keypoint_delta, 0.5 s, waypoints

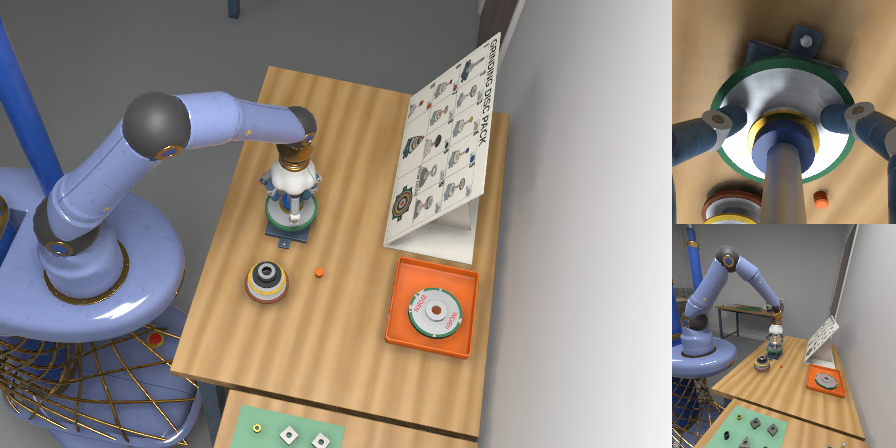R 14 1331 846, 0 100 0, 92 0 -40, 57, tips 0 -37 146, 32 18 146, -32 18 146. Base. Camera 1402, 7 86 51, 100 -8 0

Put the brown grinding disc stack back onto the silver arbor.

R500415497449499479552500524t500476500i521513500m479512500 B500500500
